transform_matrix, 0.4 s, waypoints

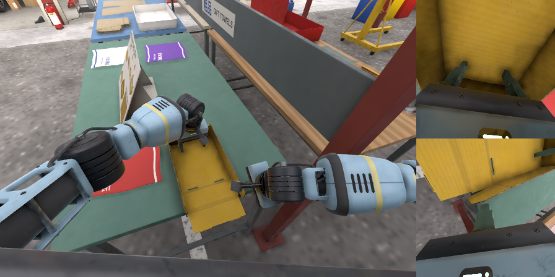R 436 -113 854, 45 18 -87, 81 32 49, 0. L 616 89 815, 8 3 -100, -37 93 0, 79. Base. Camera 141 4 1395, 67 3 -74, 5 -100 0
right matrix: -0.371 0.810 0.455 0.436 0.929 0.324 0.181 -0.113 -0.001 0.490 -0.872 0.854; gripper: 0.000
left matrix: -0.926 -0.370 0.077 0.616 -0.368 0.929 0.032 0.089 -0.084 0.001 -0.996 0.815; gripper: 0.079
base: 0.000 0.000 0.000

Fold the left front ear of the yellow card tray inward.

right matrix: -0.371 0.803 0.466 0.425 0.929 0.321 0.185 -0.081 -0.001 0.502 -0.865 0.840
left matrix: -0.925 -0.371 0.082 0.616 -0.369 0.929 0.036 0.089 -0.089 0.003 -0.996 0.804; gripper: 0.080
